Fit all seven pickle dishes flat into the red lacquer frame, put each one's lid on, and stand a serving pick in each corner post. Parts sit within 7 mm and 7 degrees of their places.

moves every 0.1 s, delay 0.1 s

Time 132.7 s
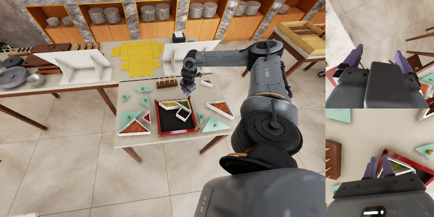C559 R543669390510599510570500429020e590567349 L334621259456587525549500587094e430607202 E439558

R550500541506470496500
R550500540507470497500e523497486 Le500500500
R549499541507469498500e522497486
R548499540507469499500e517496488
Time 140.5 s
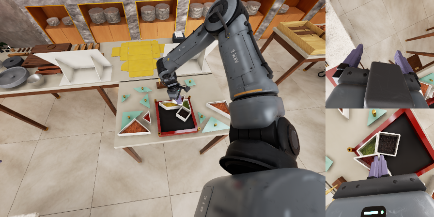C559 R523663362534593486460501409003e543540353 L334621259456587524549500587094e430607202 E439558

R486511488500514500500
R496514497
R500510501
R501505502500501500500
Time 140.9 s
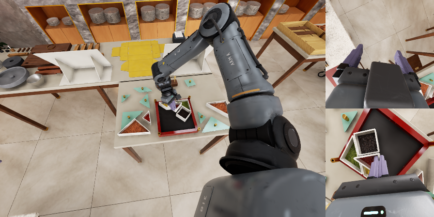C559 R515667354530593477439500421003e541545354 L334621259456587524549500587094e430607202 E439558

R500502501
hold
hold
hold
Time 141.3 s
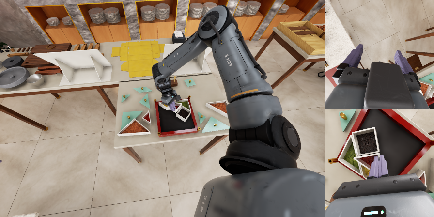C559 R515669355530593477438500421003e540546354 L334621259456587524549500587094e430607202 E439558

R500500500
R500502500
R500504500
R500505500
R500505500
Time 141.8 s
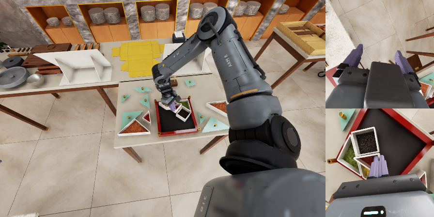C559 R515670354530593477438500421003e540546355 L334621259456587524549500587094e430607202 E439558

R500505500
R500505501
R500505501
R500505500
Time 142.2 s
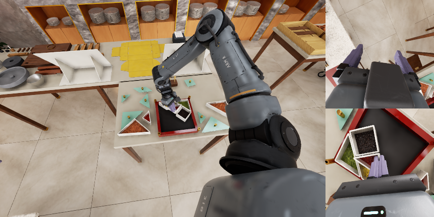C559 R515672355530593477438500421003e539548355 L334621259456587524549500587094e430607202 E439558

R500505500
R500505500
R500505500
R500505500e495500499
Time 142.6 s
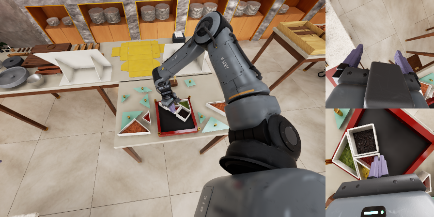C559 R515675354530593477438500421003e538549355 L334621259456587524549500587094e430607202 E439558

R500505500e492498498
R500505500e490497497
R500505500e487495496
R500505500e487496496
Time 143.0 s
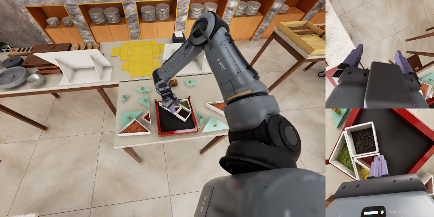C559 R515677354530593477438500421003e535549354 L334621259456587524549500587094e430607202 E439558

R500505500e485495495
R500505501e486496495
Re490497496
R500500500e502502501
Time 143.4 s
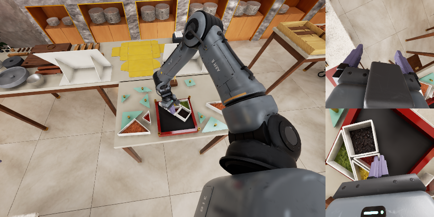C559 R515679354530593477438500421003e529547352 L334621259456587524549500587094e430607202 E439558

Re504502502
hold
hold
hold
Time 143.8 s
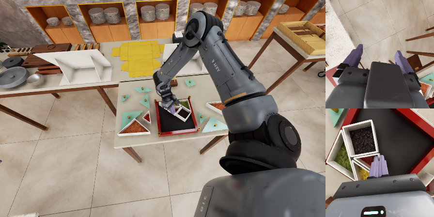C559 R515679354530593477438500421003e529547352 L334621259456587524549500587094e430607202 E439558

hold
R500500500500500500512
hold
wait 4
R500499500
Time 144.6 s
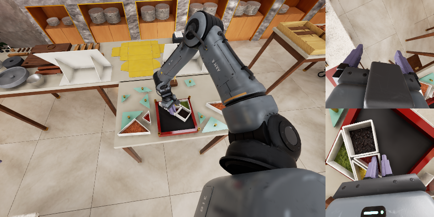C559 R515679354530593477438500421015e529547352 L334621259456587524549500587094e430607202 E439558

R500493500
R501485500500500500505
R505476501501500501500
R513471502502500503500
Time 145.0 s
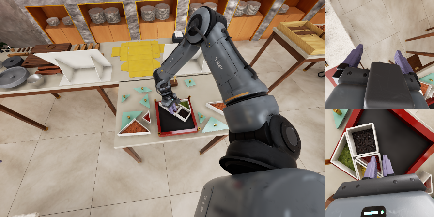C559 R516674354529593477438500421020e530545352 L334621259456587524549500587094e430607202 E439558

R530480505505499506500
R547493507508499510500e563481500
R553500505509499511500
R551501504508499511500e562488491
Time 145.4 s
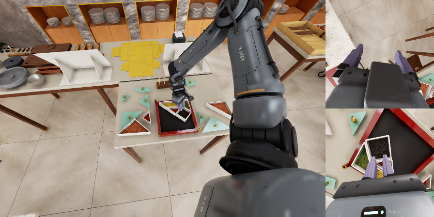C559 R531667357518597486439500421020e550535352 L334621259457587525549500587094e430607202 E439558

R548501505508499511500e547483487
R549501505508500511500e523476485
R552500506509500511500e510477486
R556499508510500512500e516485487
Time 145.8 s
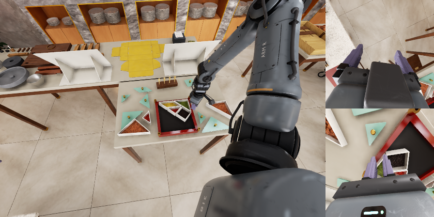C559 R552668359501600499440500420020e570527347 L334621259457587525549500587094e430607202 E439558

R559499508510500513500e524495490
R562500507510499513500e527505494
R562500507510499514500e528514498
R554502506509500512500
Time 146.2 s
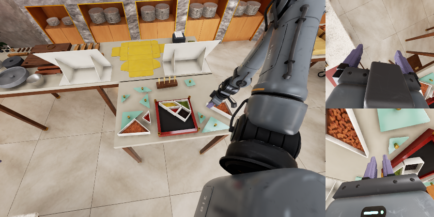C559 R578667362482597514441500419020e579524343 L334621259457587525549500587094e430607202 E439558

R543506504507500510500
R524514502504500506500
R509520501502500502500
R501518501
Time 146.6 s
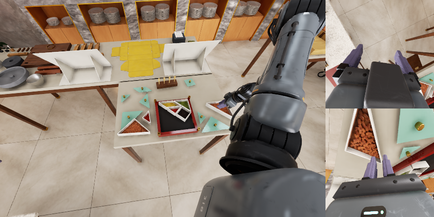C559 R593673364470593522441500419020e590537344 L334621259457587525549500587094e430607202 E439558

R500511500
R500505500
hold
hold
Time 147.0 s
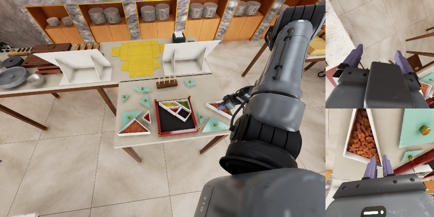C559 R594676364470593522441500419020e591540345 L334621259457587524549500587094e430607202 E439558

hold
R500503501
R500507501
R500514500
R500519500500500500480
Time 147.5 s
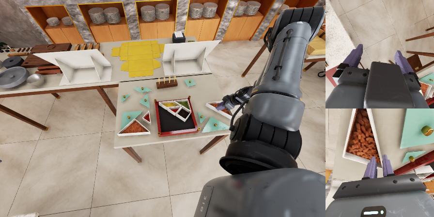C559 R594678364470593522441500419020e591541345 L334621259456587524549500587094e430607202 E439558

R500516500
R500509500
R500504500
hold
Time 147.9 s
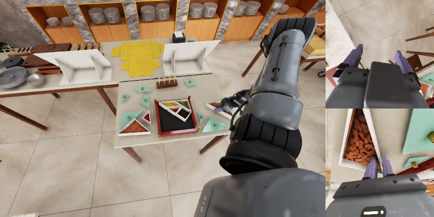C559 R594684364470593522441501419012e593547346 L334621259456587524549500587094e430607202 E439558

R500501500
hold
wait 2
R500494500
R499485500
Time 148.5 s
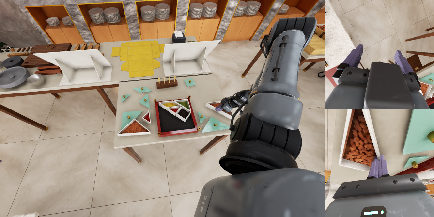C559 R593684364470593522441500419003e593547346 L334621259456587524549500587094e430607202 E439558

R496468499500498500500
R489454494500496500500
R471457485501492500500
R453469477501487500500
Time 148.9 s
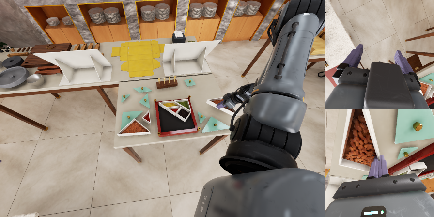C559 R590669362469593521444500417003e589535344 L334621259456587524549500587094e430607202 E439558

R443483471500484500500
R441493469500483500500e484487499
R440499468500483500500e486495502
R440500468500483500500
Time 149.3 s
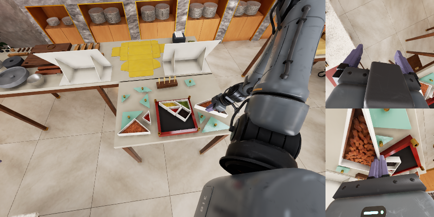C559 R565663349465593513466500406003e582524341 L334621259456587524549500587094e430607202 E439558

R440499469500483500500
R441498469500483500500
R441498468500483500500
R442499469500483500500e493517510
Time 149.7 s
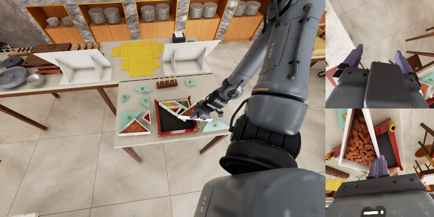C559 R538663335463593503492500400003e578524343 L334621259456587524549500587094e430607202 E439558

R450500474500485500500e494522511
R460502480500489501500e498523511
R476506489500494501500
R491510496
